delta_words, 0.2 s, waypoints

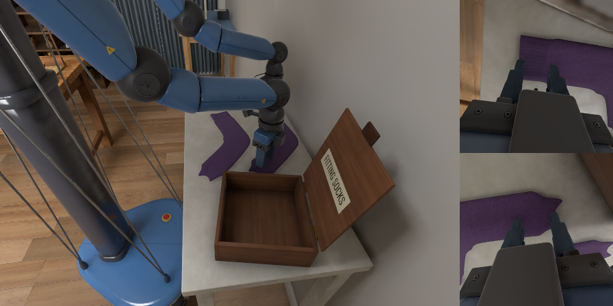R 117 499 539, -1 100 0, -60 -1 -80, 42. L 173 499 851, 1 100 0, 29 0 -96, 37. Base. Camera 539, 1 66 75, 100 -1 0

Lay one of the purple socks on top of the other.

R right 1 down 8 away 1 cw 1 L left 2 down 9 away 6 tipaway 0 B500500500
